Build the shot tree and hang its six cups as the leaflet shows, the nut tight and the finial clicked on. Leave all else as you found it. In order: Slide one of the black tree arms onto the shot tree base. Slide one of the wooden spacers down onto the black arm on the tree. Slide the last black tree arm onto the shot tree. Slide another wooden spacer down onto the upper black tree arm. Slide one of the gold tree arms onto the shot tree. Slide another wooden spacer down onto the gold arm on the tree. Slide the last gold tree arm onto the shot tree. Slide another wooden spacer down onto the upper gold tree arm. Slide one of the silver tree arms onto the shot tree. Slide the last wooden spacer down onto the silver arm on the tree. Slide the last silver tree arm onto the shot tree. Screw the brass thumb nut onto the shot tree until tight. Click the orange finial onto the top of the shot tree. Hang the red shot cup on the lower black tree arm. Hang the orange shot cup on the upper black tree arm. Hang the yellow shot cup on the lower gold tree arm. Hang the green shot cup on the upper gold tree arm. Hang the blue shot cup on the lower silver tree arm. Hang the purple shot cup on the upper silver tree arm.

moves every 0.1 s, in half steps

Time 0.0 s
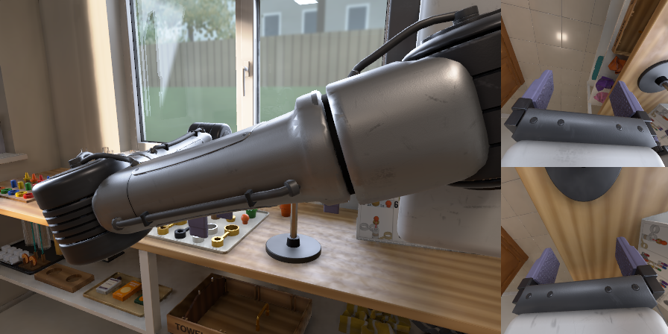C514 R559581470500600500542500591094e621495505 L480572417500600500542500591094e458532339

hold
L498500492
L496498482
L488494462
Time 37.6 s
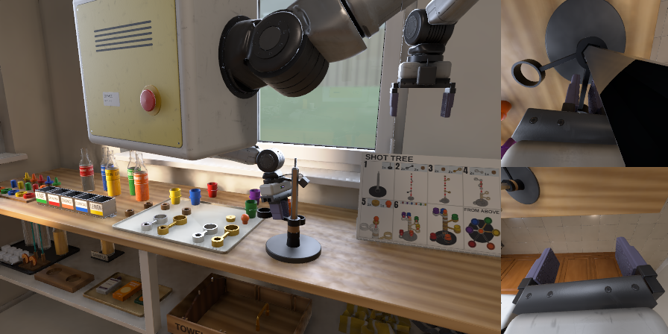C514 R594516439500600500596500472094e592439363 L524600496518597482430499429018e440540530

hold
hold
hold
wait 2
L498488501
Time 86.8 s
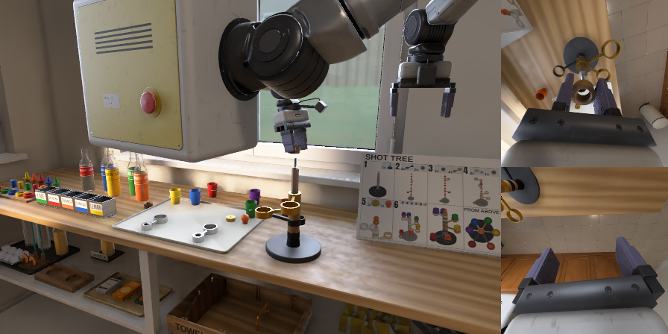C514 R594516439500600500596500472094e591439363 L533545487516597479421500439035e460479539

L506508495
hold
hold
hold
L500510500
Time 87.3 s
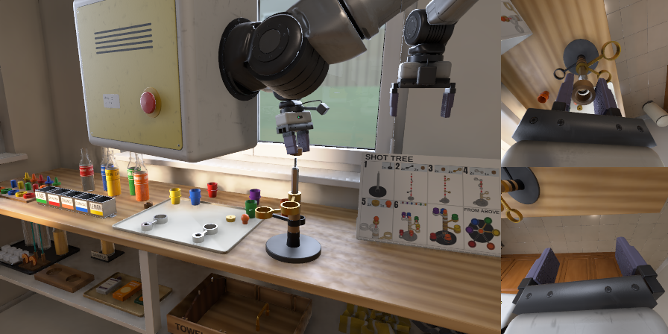C514 R594516439500600500596500472094e592439363 L535546486515597479418500443035e462480538

L499522498e504508500
L499534498e506514499
L500538500e509518496
Re499508498 L499542498
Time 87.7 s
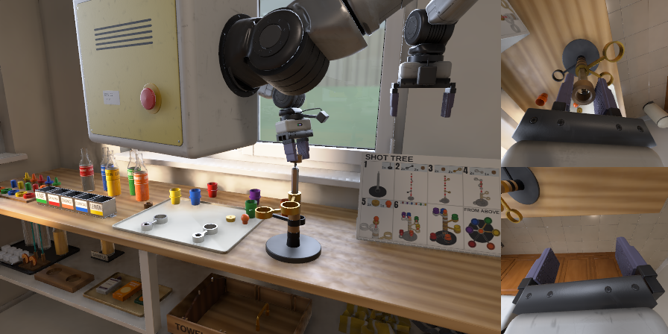C514 R594516439500600500596500472094e592439363 L535551486515597479418500442035e463483538

L499538498499500498500
L503532501495500494500
L498536501487500491500
L498530501476500483500
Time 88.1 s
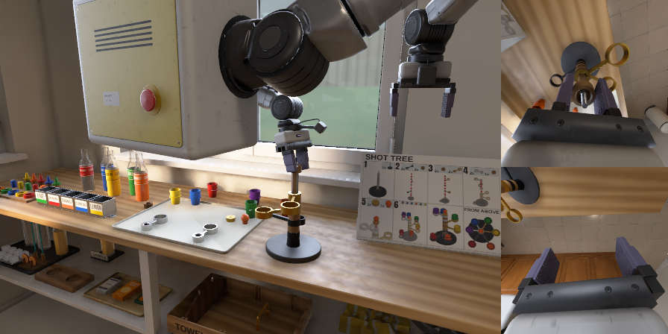C514 R594516439500600500596500472094e592439363 L535559485517596476418500443035e461489539

L500526500466500477500
L500518500462500472500
L500514500461500470500
L500516500461500470500
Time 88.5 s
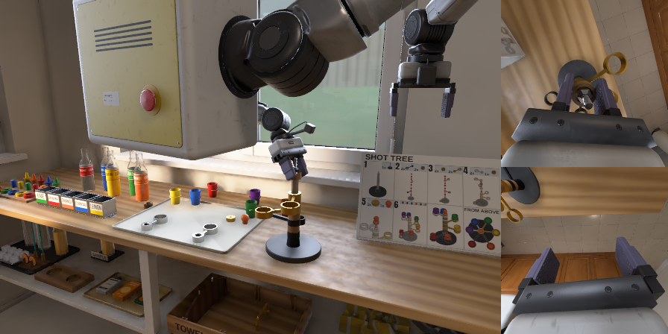C514 R594516439500600500596500472094e592439363 L535564485532583454418500443035e448505543

L501524502462498474500
L499530503475498481500
L500532500487500491500
L500526500496500496500
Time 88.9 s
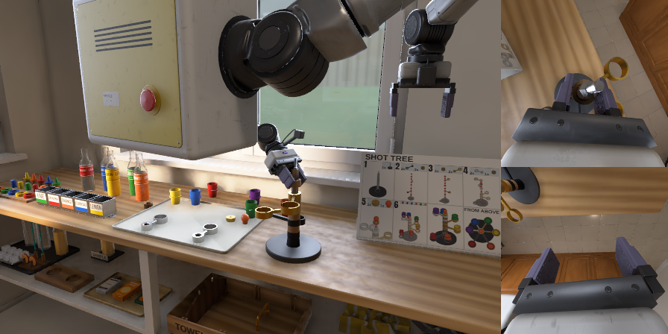C514 R594516439500600500596500472094e592439363 L534570486544564437418500442035e439520541

L502520499499500498512e500512496
L502512499e504502498
L502506499e502500499
Le502500499
